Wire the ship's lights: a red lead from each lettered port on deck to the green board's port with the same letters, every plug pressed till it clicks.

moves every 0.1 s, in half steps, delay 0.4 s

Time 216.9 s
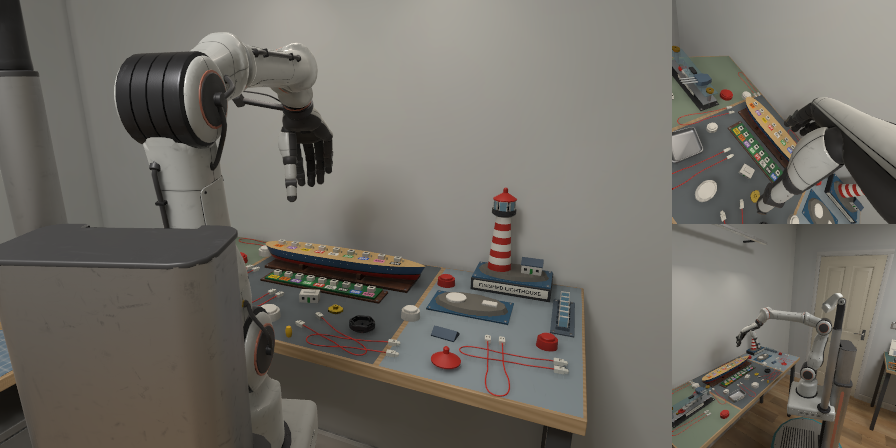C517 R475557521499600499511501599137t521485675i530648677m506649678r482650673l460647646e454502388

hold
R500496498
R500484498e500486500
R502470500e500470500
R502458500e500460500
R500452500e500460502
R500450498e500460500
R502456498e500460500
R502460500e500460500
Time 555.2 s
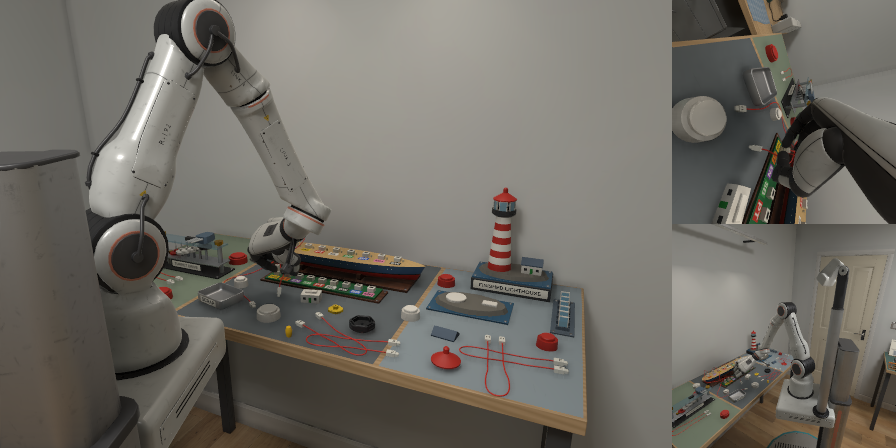C517 R460617537514583554410488541002t525550654i526584657m509561603r486557593l470556584e444479450

hold
R500498498500500500500
R500496500494504504500
R502494502489508513500
R502492502480514522500
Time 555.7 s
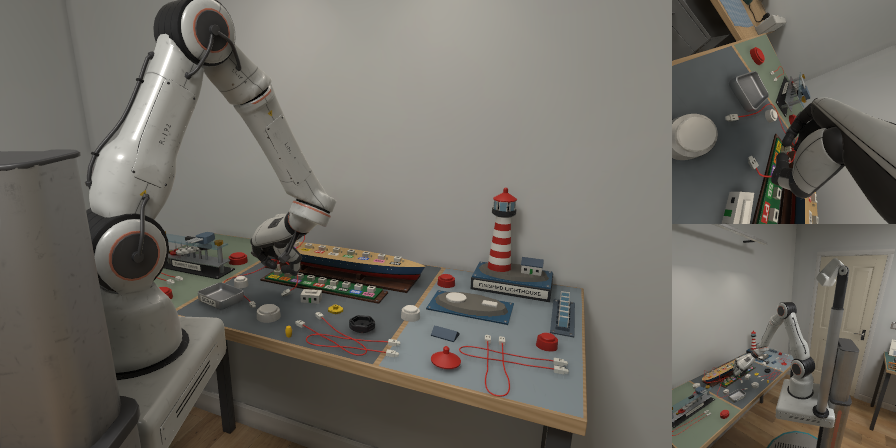C517 R460616537510588547413484547004t525548655i526585657m509561605r486557593l469555584e444479450

R504494500468520529500
R504498500460524533500
R504504500458526531500
R502510500456528529500
R502516498454530528500
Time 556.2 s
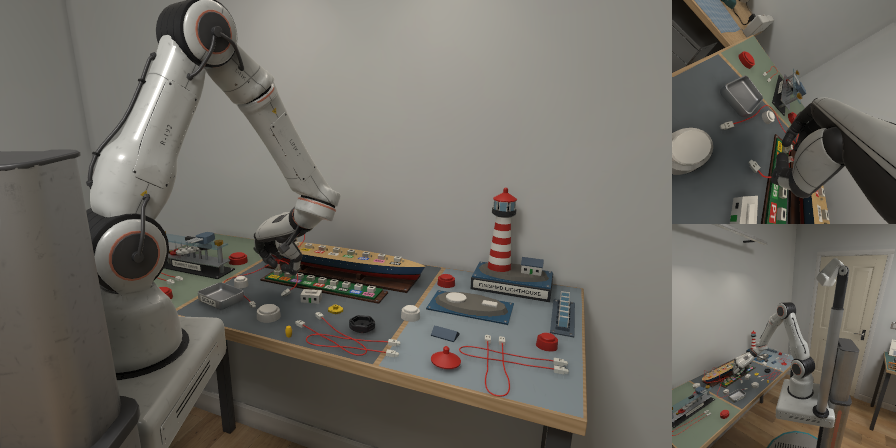C517 R460615536502593536420480556004t525548655i526585657m509561605r486557593l469555584e444479451

R502524498458528523500
R502528500463524519500
R500532500471516512500
R500534498483510507500
R500524498492504505500
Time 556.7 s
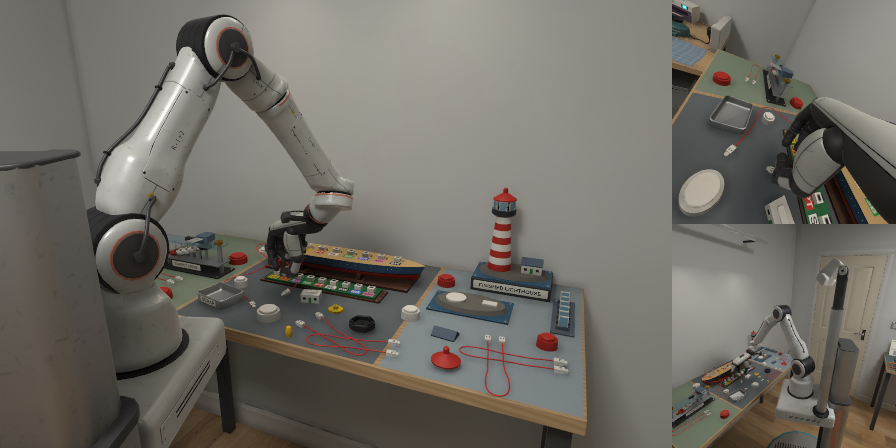C517 R459619534477597498443489581004t525548655i526585657m509561605r486557593l469555584e449484458

R500510496
hold
hold
R500498500502502498500
R506498500500508500500
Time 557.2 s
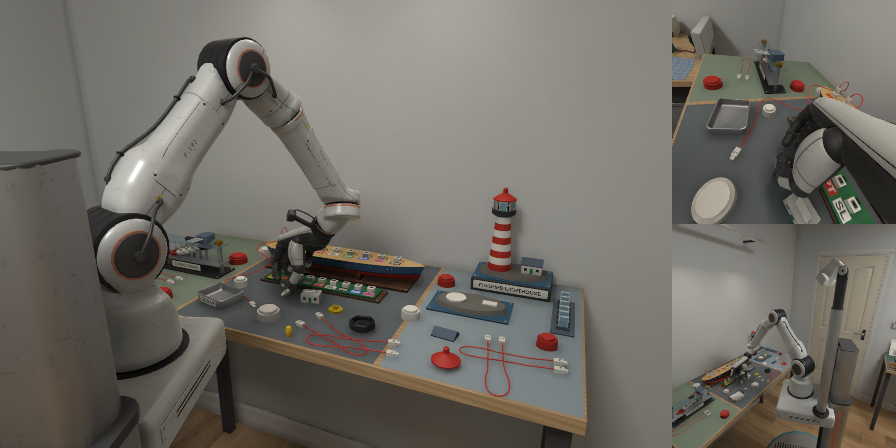C517 R459626533466592482452500588004t525548655i526585657m509561605r486557593l469555584e455492465

R514498497500512502500
R522500496500518504500
R526500498498522504500
R524500498498520502500
R518498499500516502500
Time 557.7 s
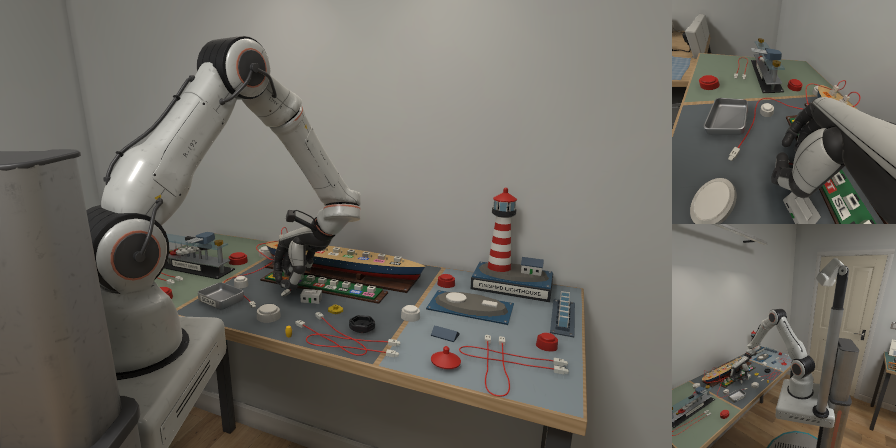C517 R460626534466592483456500590004t525548655i526585657m509561605r486557593l469555584e455492465

R508498497500510500500
R502498498
hold
hold
R496498496505500492500
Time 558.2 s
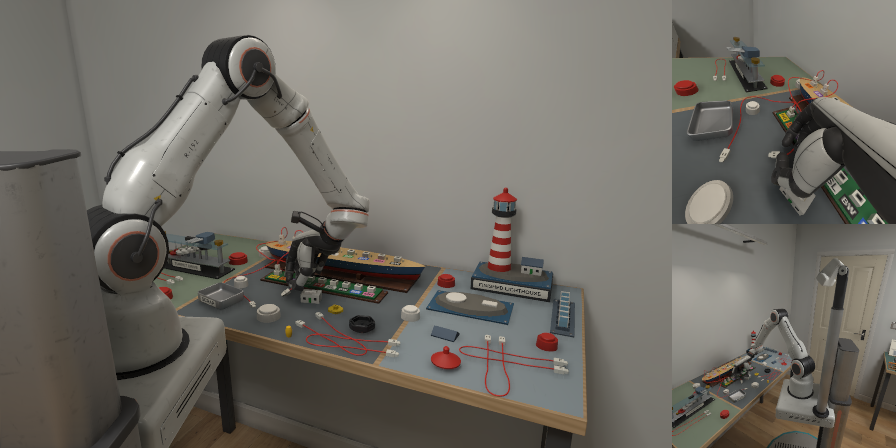C517 R466627534461591489472500596004t525548655i526585657m509561605r486557593l469555584e457492462

R494498496511500485500
R490498495516498479500
R489498493518498473500
R487500493520500470500
R487500493520500472500
R487502493520498472500
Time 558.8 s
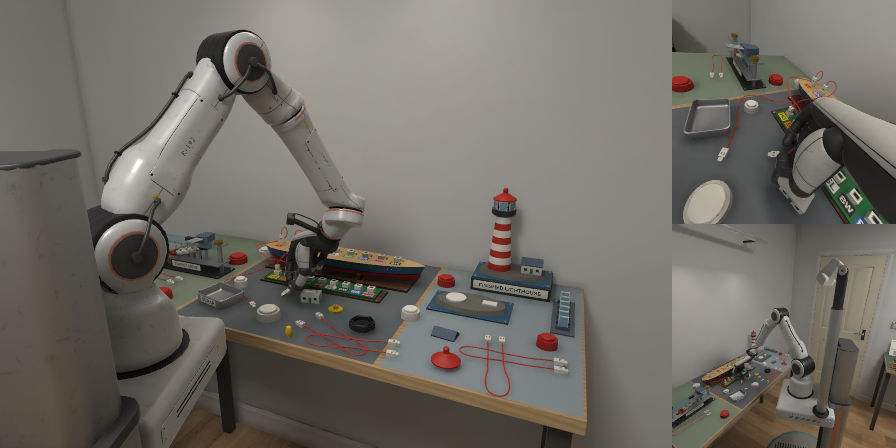C517 R466627534466594492473498596004t525548655i526585657m509561605r486557593l469555584e455489461

R489504493518498473500
R494514494511500483500
R498522498504500494500
R500520500
R498512500
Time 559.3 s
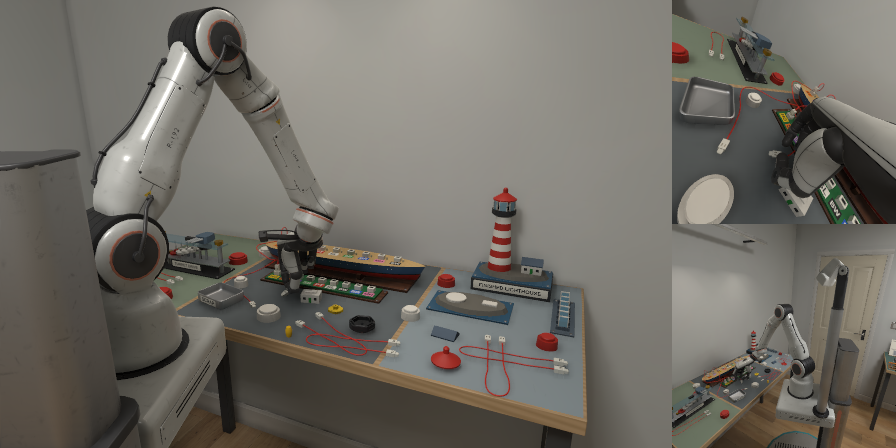C517 R464627533492599510470488595004t525548655i526585657m509561605r486557593l469555584e446482454

hold
hold
R500498498
hold
hold
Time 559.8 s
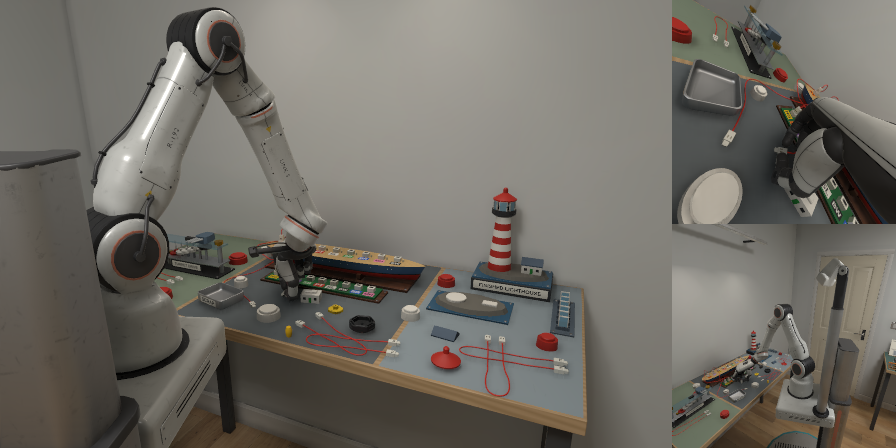C517 R464632533500599514469487594004t525548655i526585657m509561605r486557593l469555584e446482456

R500502500
hold
hold
hold
R500502498
R500504498
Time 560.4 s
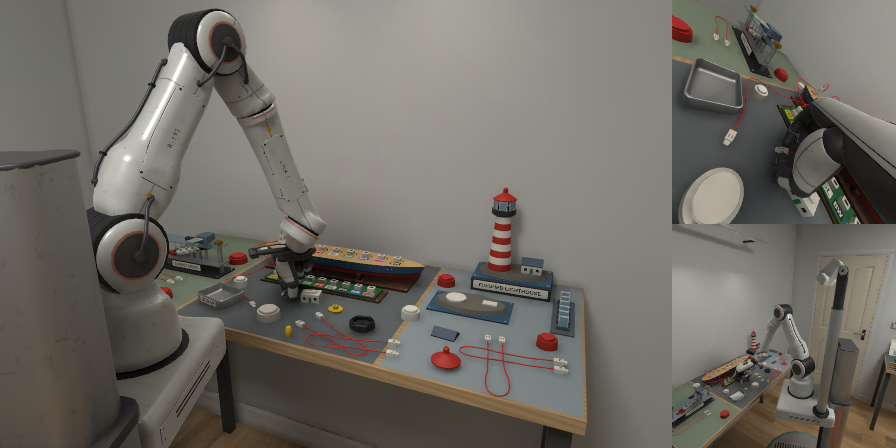C517 R464633533500599514469487594004t525548655i526585657m509561605r486557593l469555584e447482456

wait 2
Rt500504501i501494500
hold
Ri500494499
Rt500499499i500498498
Rt500502498i500496497m500500497r500500498l501501498
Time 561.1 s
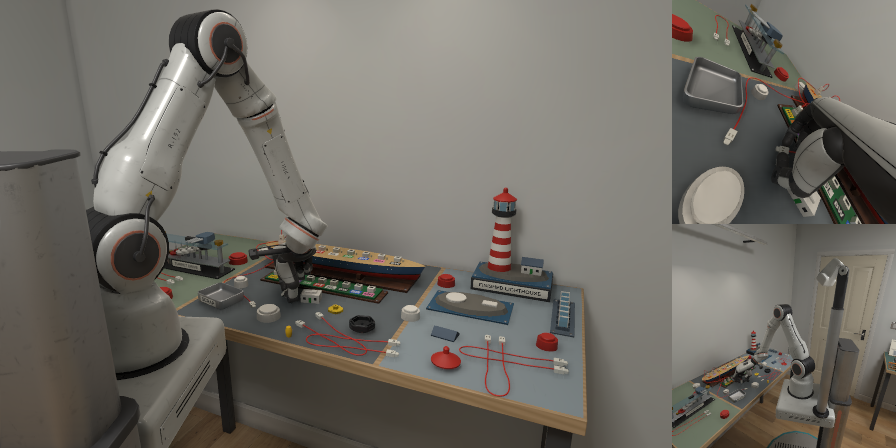C517 R464633533500599514469487594004t525549654i526585657m509561605r486557593l469555584e447483457

Rt500504498i501495497m500499495r500500496l501501496
Rr500500496
Rt501505499i501495498m500500495r500500496l501501496
Rm500500495r500500496l501501497
Rm500500496r500500496l501501497
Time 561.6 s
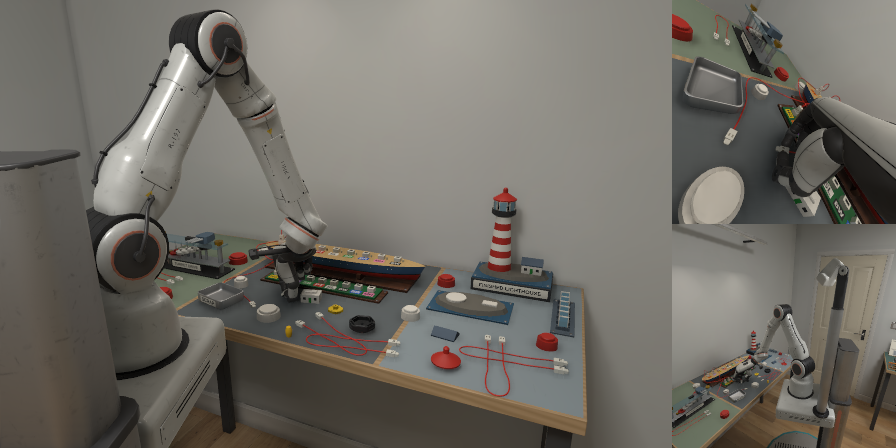C517 R464633533500599514469487594000t525551654i526581657m509562605r486557593l470555584e447483457

Ri501494497m500500496r499501496l500501497
Rt500502499i500497498m500500499r500500499l500500499
Rt500500499i500500501m500500502r500500502l500499502
Rt500499500i500501500l500500502
Rt500498500i500502499l501500501
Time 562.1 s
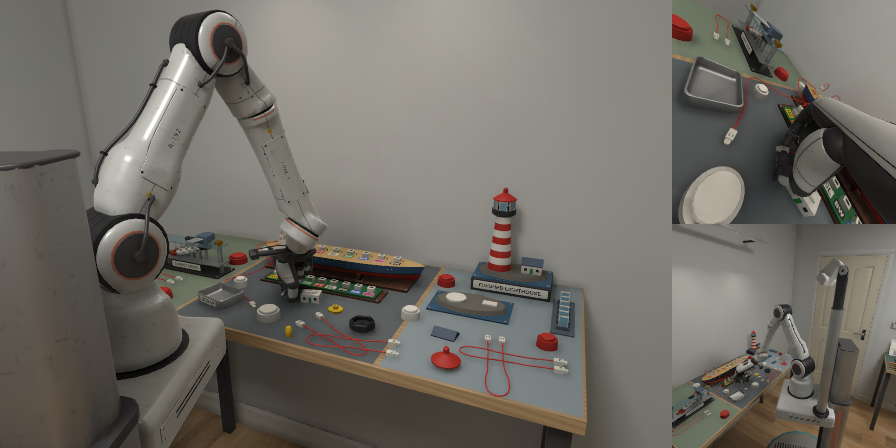C517 R464633533500599514469487594000t525552654i526581657m509561596r486557586l470557578e447483457

Rt500498500i500502499
Rt500497501i500502500
Rt500497501
hold
Rt500497501
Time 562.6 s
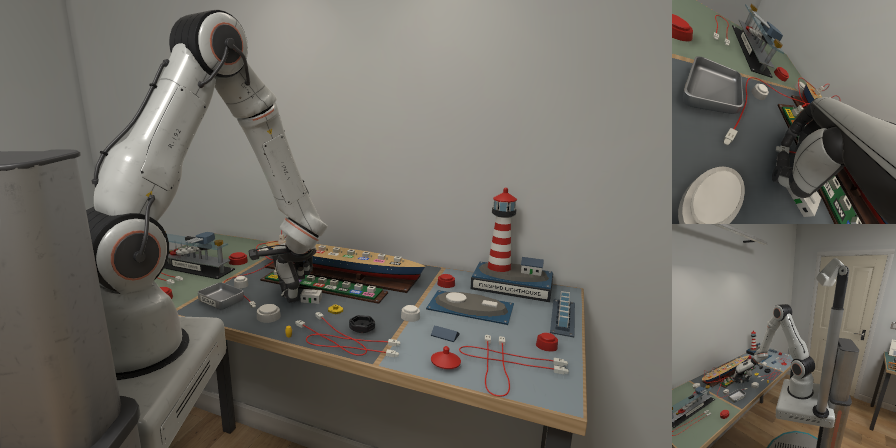C517 R464633533500599514469487594000t524551653i526582657m509561597r486557587l470557578e447483457

hold
Rt500497501
hold
hold
hold
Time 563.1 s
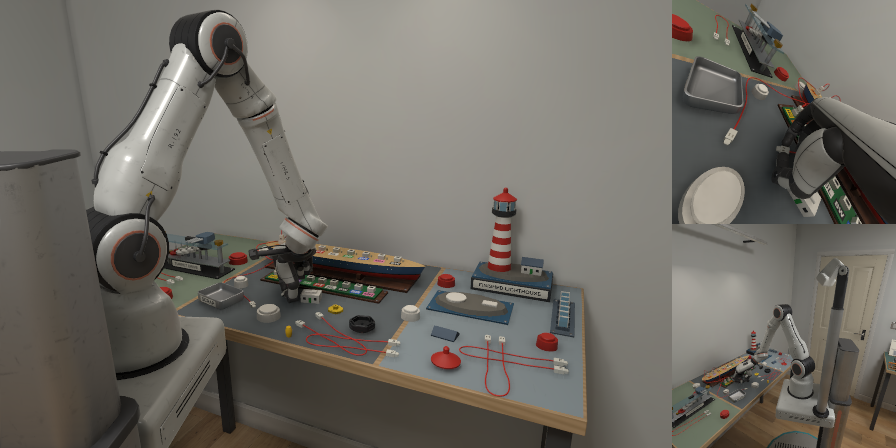C517 R464633533500599514469487594003t524549653i526584657m509561597r486557587l470557578e447483457

R500498498
R500496500
R502496500
R504498500
R504500500t500502501i499501500m500500503r500500503l500499502
R500502500
Ri500501500m500500503r500500503l500500502
Rt500501500m500500503r500500502l500500502
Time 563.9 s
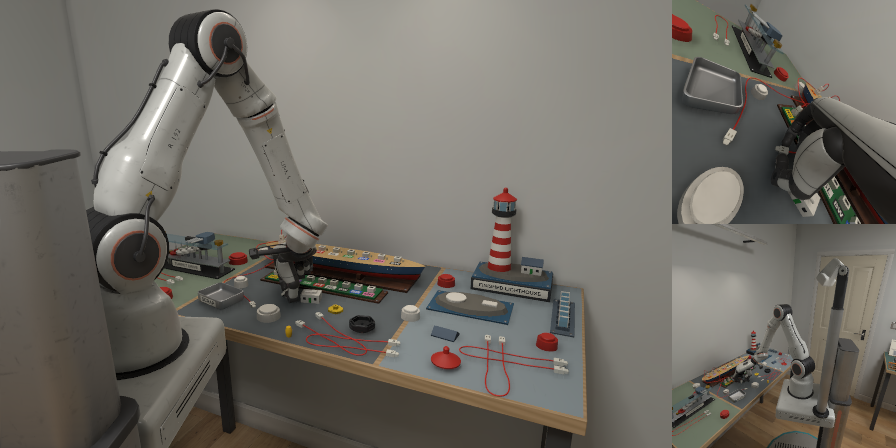C517 R464633533500599514469487594006t524546654i526584657m509561597r486557587l470557578e447483457

Rm500501503l500500502
hold
Rt500502501i500497500m500501503r499500503l500499503
Rt500504501i500494500
hold
Rt500499500i500498499
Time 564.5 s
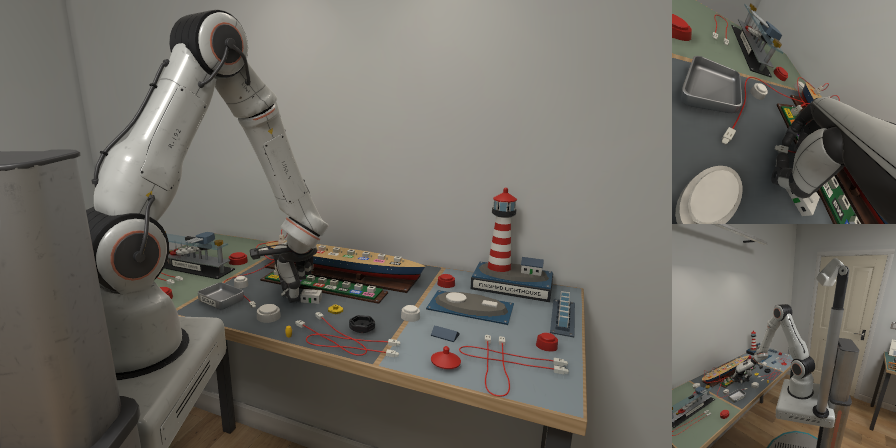C517 R464633533500599514469487594004t524549654i526586657m509561602r487557591l470556582e447483457

Rt500500499i500498498r500500499l501500499
Rt501502498i501496497m500500497r500501496l501501497
Rt501505498i501494497m500500495r500500496l501501496
Rr500500496l501501496
Rm500500495r500500496l501501496
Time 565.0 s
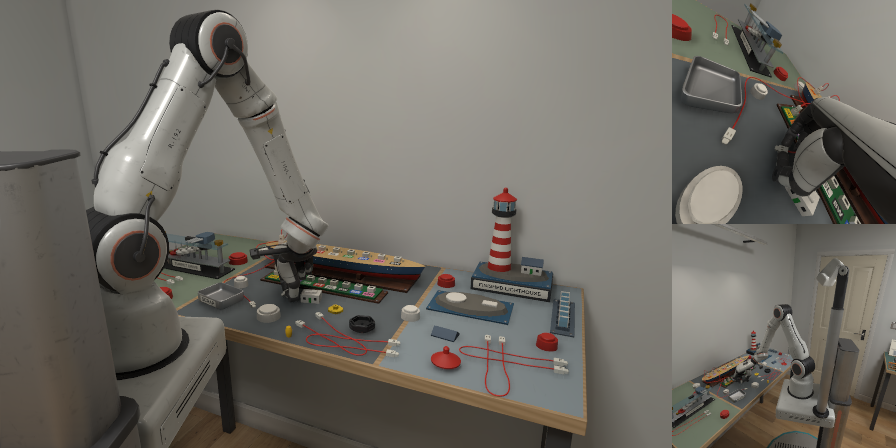C517 R464633533500599514469487594000t524551654i525582657m509562605r486557594l469555585e447483457

Rm500500496r500501496
Rm500500496r500501496l500501497
Rt500503499i500496498
Rt500501500i500499500m500500501r500500501l500500501
Rt500499500i500501500m500500502
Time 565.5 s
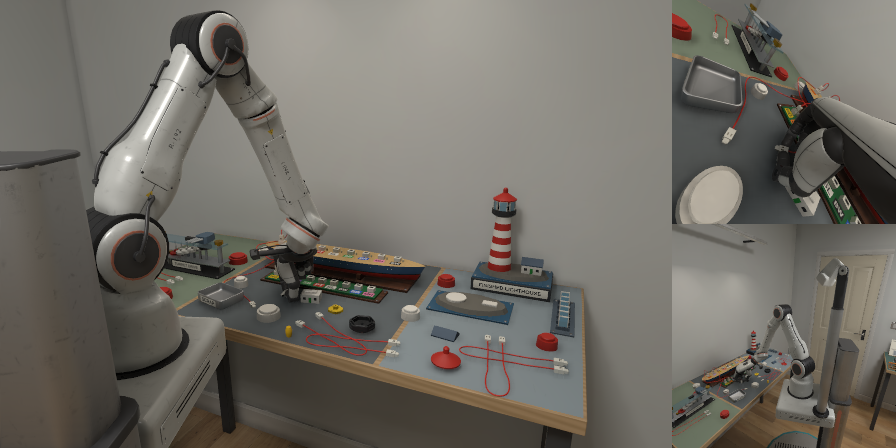C517 R464633533500599514469487594000t525552653i526580656m509562598r486557587l470557579e447483457

Rt500498500i500501500m500500502
Rt500497500i500501499r500500501
Ri500501499
hold
hold
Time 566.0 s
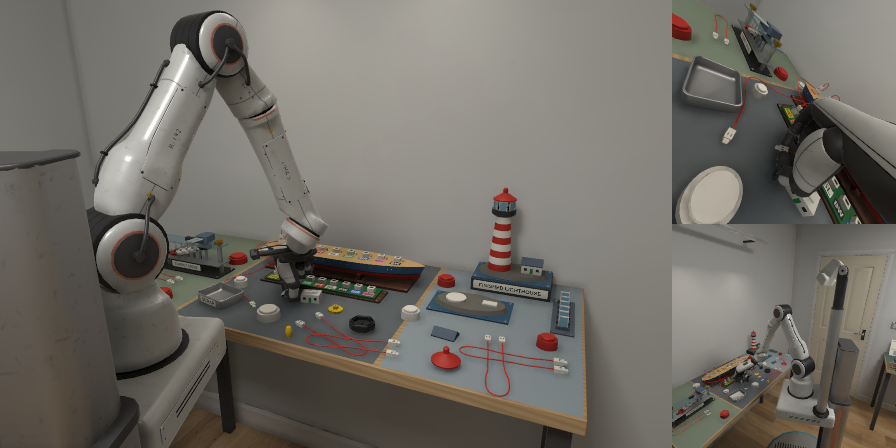C517 R464633533500599514469487594000t525551653i526582657m509562597r486558586l469557578e447483457

hold
Rt500498500
hold
Rt500499501
hold
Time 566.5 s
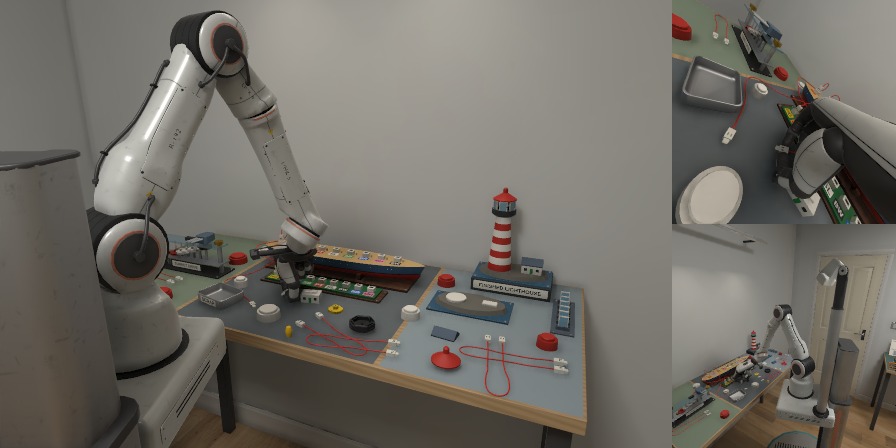C517 R464633533500599514469487594002t525549653i526583656m509562598r486558587l469557578e447483457

hold
Rt500504502i500496501m499500508r500500507l501498506
hold
Rt500504501i500496501
Rt500500499i500499499
Rt500502498i501496497m500500498r500500498l500500498
Rt500504498i501494496m500500495r500500496l501500496
Rt501504499r500500496
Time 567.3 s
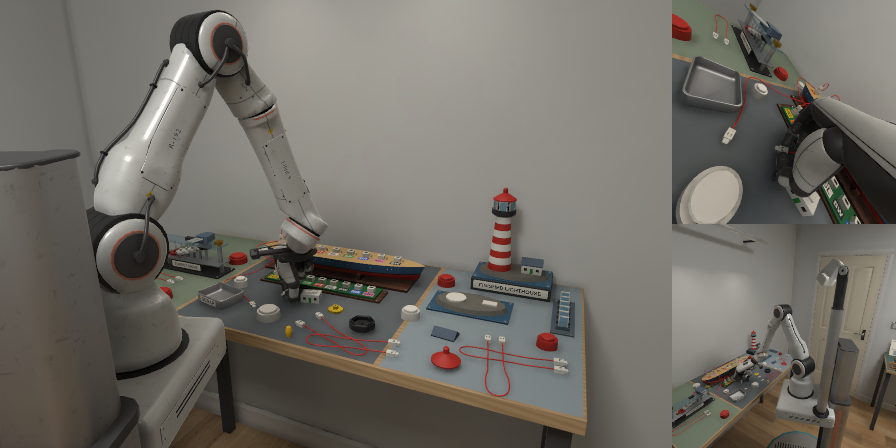C517 R464633533500599514469487594000t524551654i526582657m509561604r486557593l470556583e447483457

Rt501505499m500500495r499500496l501501496
Ri501495498m500500496r499500496l501501496
Rm500500496r500500496
Rm500500496r500501496l500501497
Rt500502499i500497498m500500499r500500499l500500499
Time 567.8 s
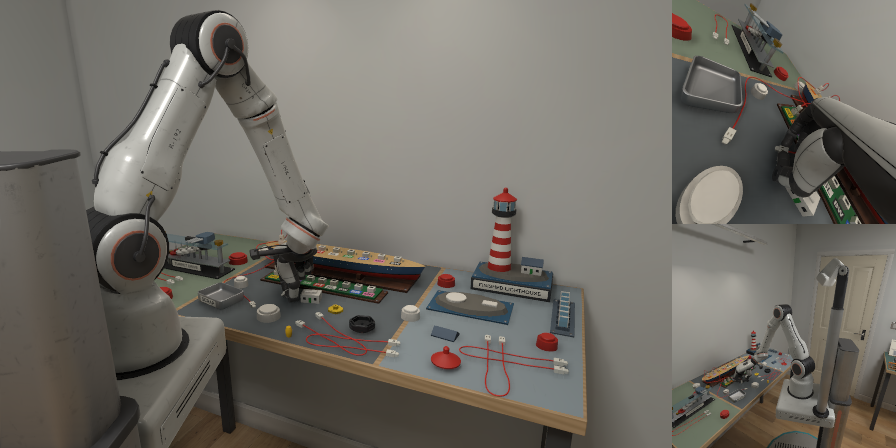C517 R464633533500599514469487594000t524551654i526580656m509562601r486557590l470555581e447483457

Rt500500499i500500499m500500502r500500502l500500502
Rt500499500i500501500m500500503
Rt500498500i500501500
Rt500497501i500502500
hold
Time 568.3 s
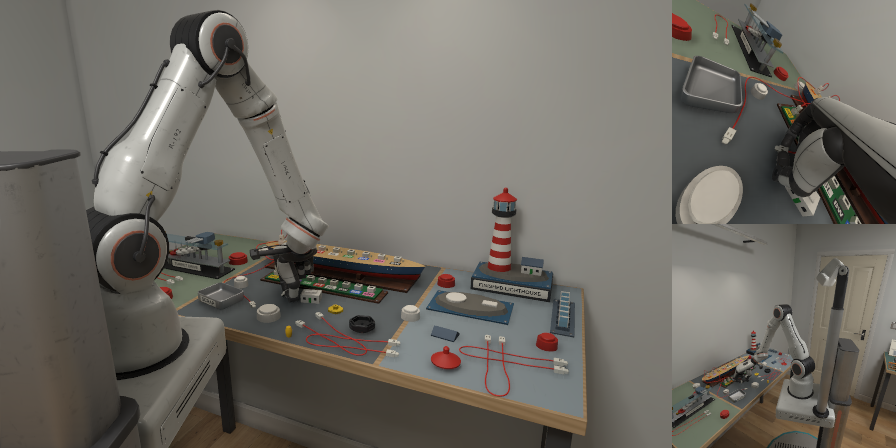C517 R464633533500599514469487594000t525552654i526580657m509562595r486557585l470557576e447483457

Rt500497501
hold
hold
Rt500497501
hold
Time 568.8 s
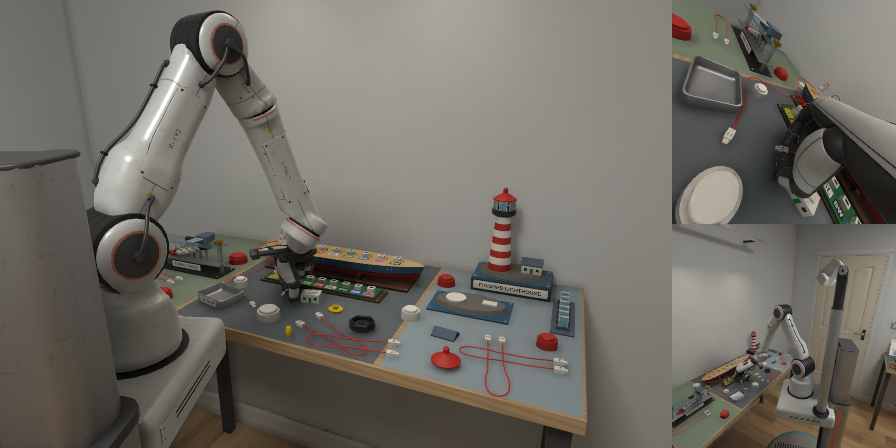C517 R464633533500599514469487594002t524550653i526583657m509562598r486557587l470557578e447483457

hold
hold
hold
R500502498
R500504498
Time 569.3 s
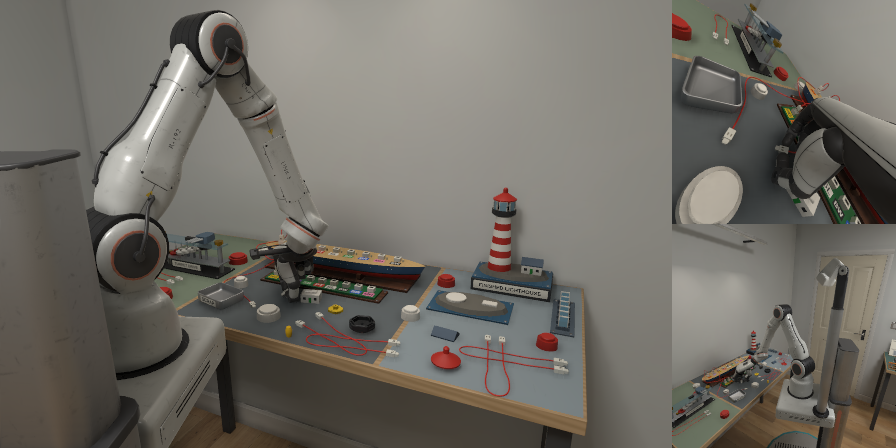C517 R464633533500599514469487594004t524548653i526584657m509562598r486557587l470557578e447483457

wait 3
Rt501497502
hold
R500502498502500500500
hold
hold
Rt499500503i500497500m500500508r500500507l500499506
Rt499504502i500495500
hold
Rt500499501i500499500
Rt500500499i500497498m500501499r500500499l501500499
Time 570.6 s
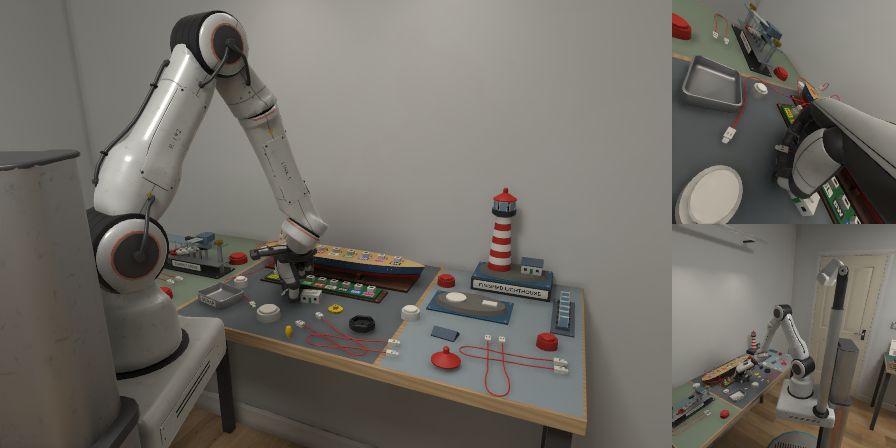C517 R465633533500599514469486594003t525548653i526584657m509562598r486557587l470557578e447483457

Rt500502499i501495497m500500496r500500496l501500496
Rt500504499i501494497m500500495
Rt501504499m500500495r499500496l501501496
Rt501505499m500500495r499500496l501501496
Rm500500496r500500496
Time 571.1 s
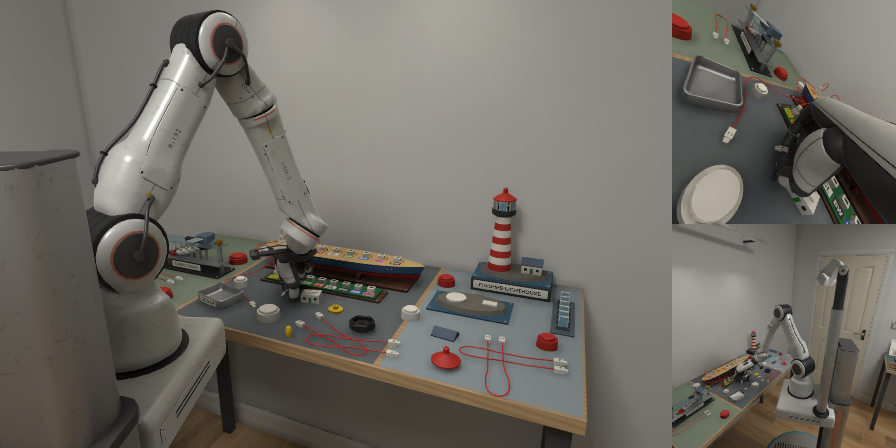C517 R464633533500599514469486594000t524550653i526581657m509562605r486557594l470556584e447483457

Ri501495498m500500496r500501496l500501497
R498500500m500500496r500501496l500501497
R498492500m500500496r500501496l500501497
R500482500m500501496r500501496l500501497
R500466500
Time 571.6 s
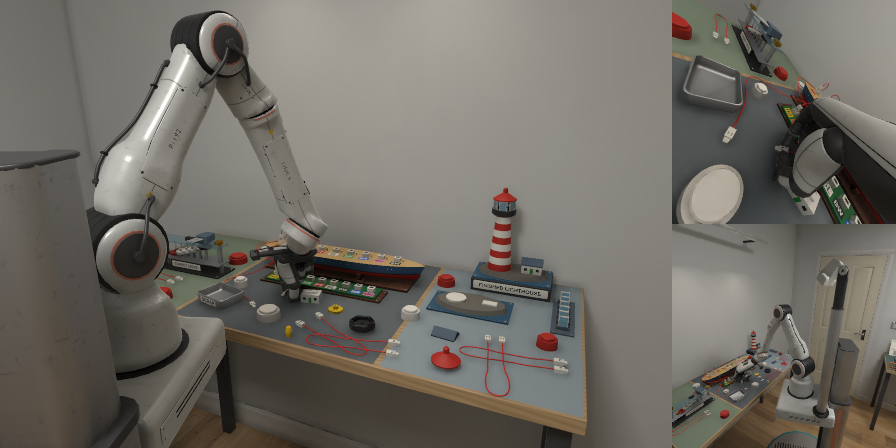C517 R465633533500599514469486594000t525551653i526580656m509562597r486557587l470557578e447483457

R500458498i501494497m500502498r499502498l500501498
R500472498
R500492498
Rm500500499r500502499
hold
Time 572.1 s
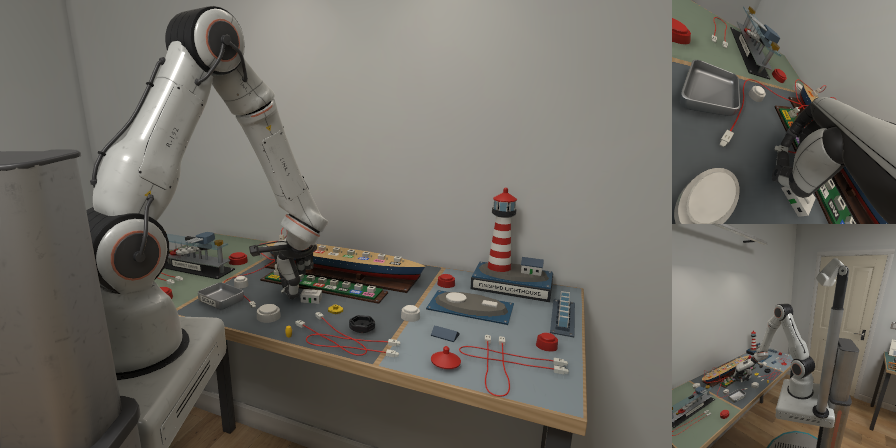C517 R465629533500599515469486594000t525551653i526580657m509563590r486558581l469559573e445481454

R498494498
R498478500504500498500
R500456504506500496500
R505436514508500495500
R512420527512500499500
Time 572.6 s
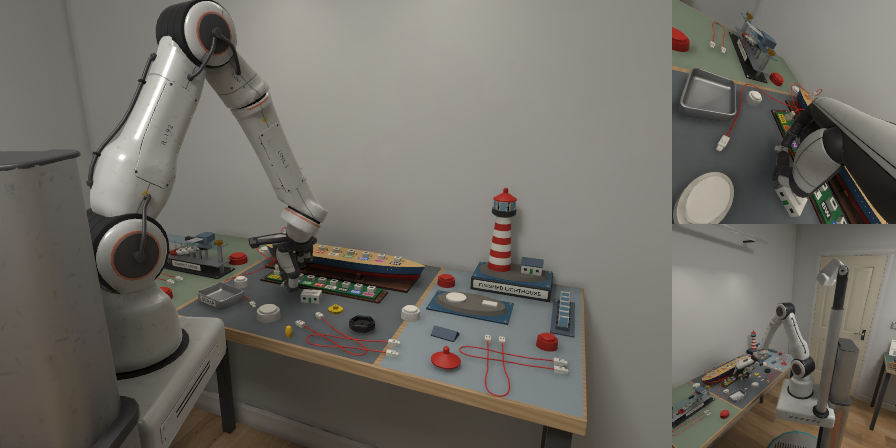C517 R465626533500599515469486594000t525551653i526580657m509564589r486561579l469559572e444479452

R522410546511500511500
R531410564506498520500
R538426581498496526500
R539446589490494531500
R539470587484494527500
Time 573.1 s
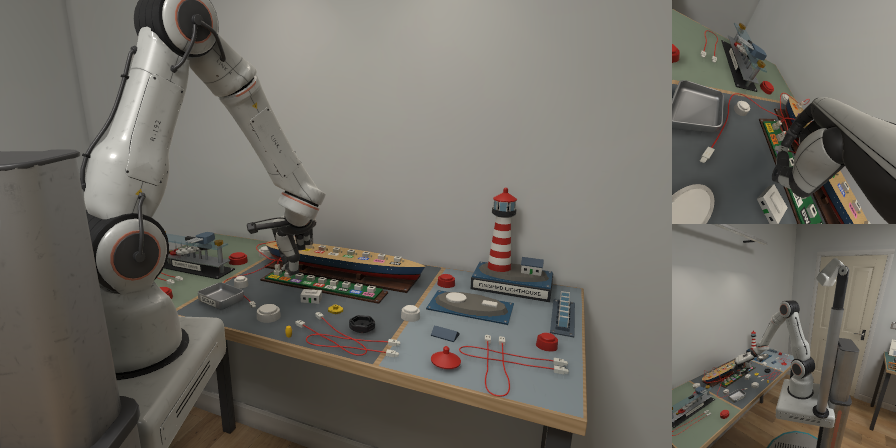C517 R466613537502598521469481593000t525551653i526580657m509564589r486561579l469559572e437475445

R534492580480494524500
R530512576477496518500
R527532570475498512500
R523544566477500508500
R520556553480500506500
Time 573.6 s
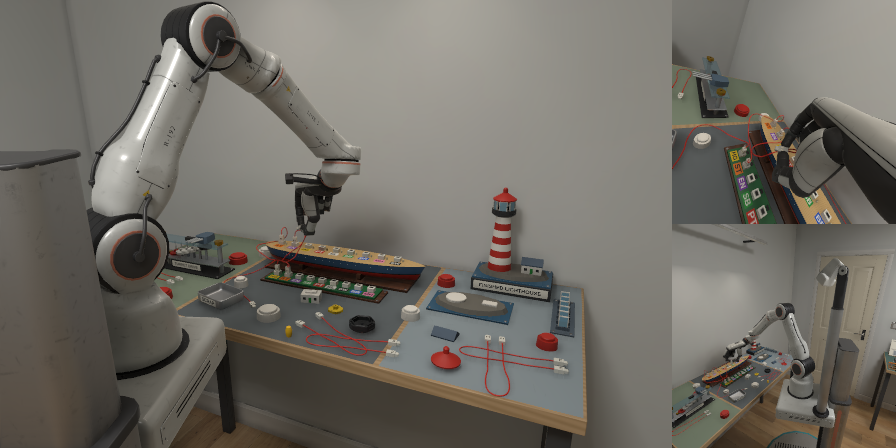C517 R475595558479597516470478593000t525551653i526580657m509564589r486561579l469559572e447482455

R515566539486502503500
R508560521494502502500
R501540508
R500518502502502500500
hold
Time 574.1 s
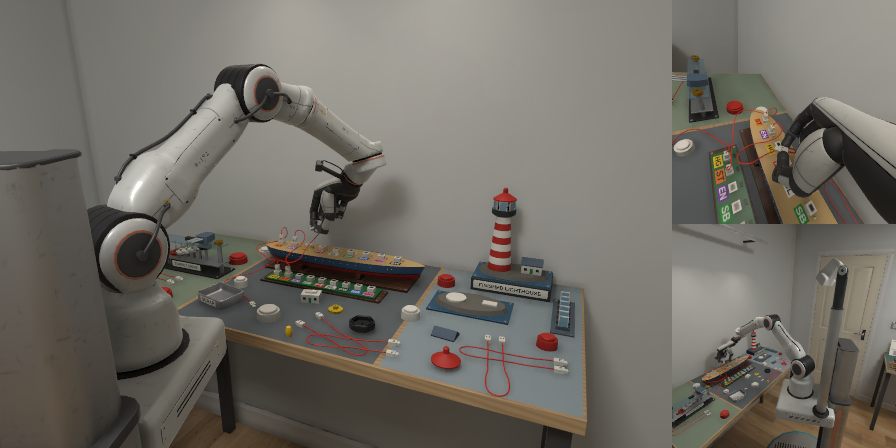C517 R482605575467594492468497595000t525551653i526580657m509564589r486561579l469559572e460505476

hold
hold
hold
R496504498
R494510498
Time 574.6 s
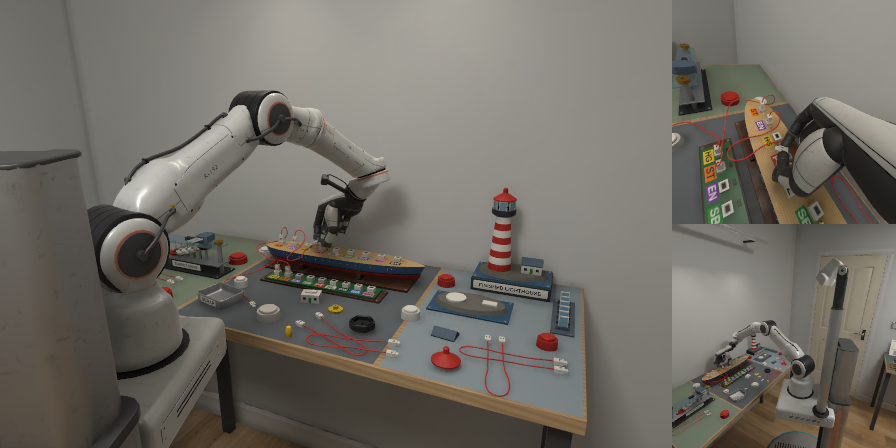C517 R483615578465593488469500595000t525551653i526580657m509564589r486561579l469559572e463514481

R494512498
R498506498
R500504498
R500504498
R500504498
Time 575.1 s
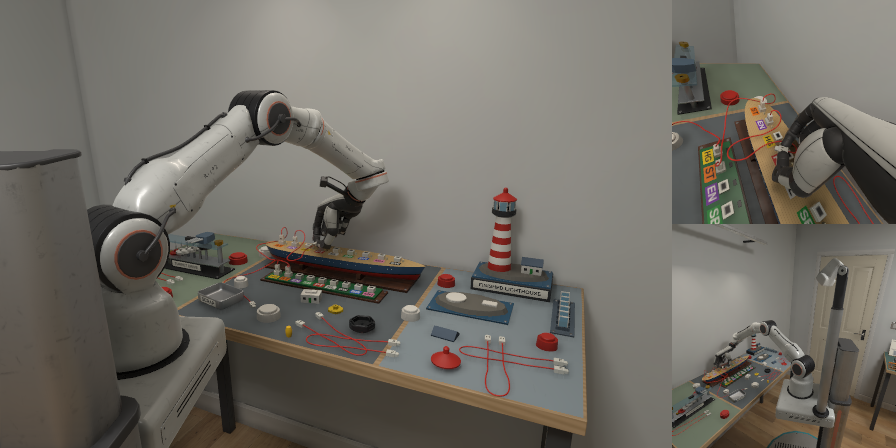C517 R482616578465593489469500595000t525551653i526580657m509564589r486561579l469559572e462514481

R500504500498498502500
R500504500495498512500
R502504500492500523500
R502504498490502529500
R500504498490500529500
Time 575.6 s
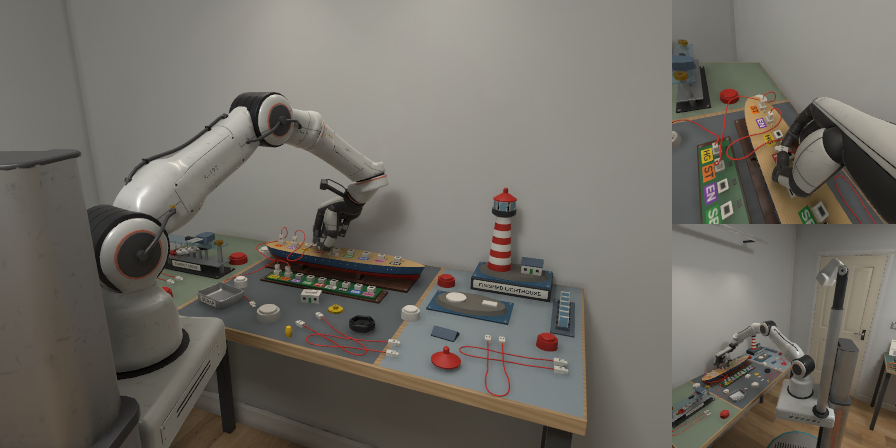C517 R483618578465593489469500595000t525551653i526579656m509564589r486561579l469559572e463515481

R500504498490500529500
R500504496490500529500
R500504496493500519500
R498504496
hold
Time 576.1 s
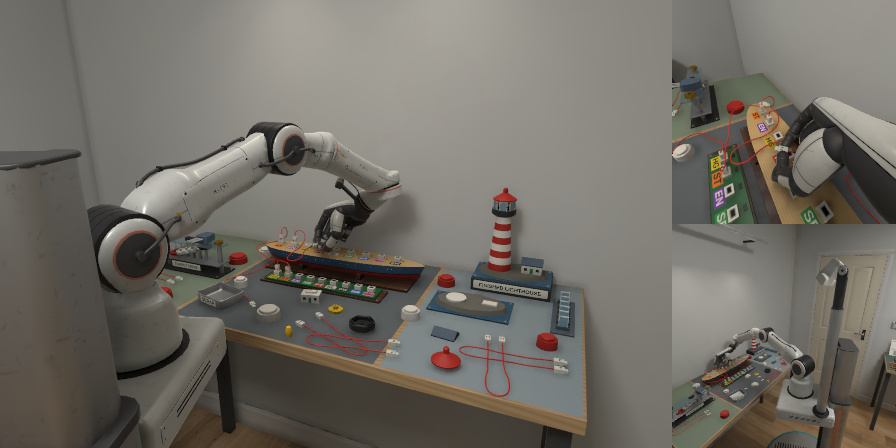C517 R482617579446582482468500595000t525551653i526579656m509564589r486561579l469559572e468529485

hold
Rt500507498i501493497m500500501r500500501l501500501
Rt501515494i503486492m500499503r500499502l501499502
Rt503523488i505478486
Rt503524487i505477485m500500501r499500500
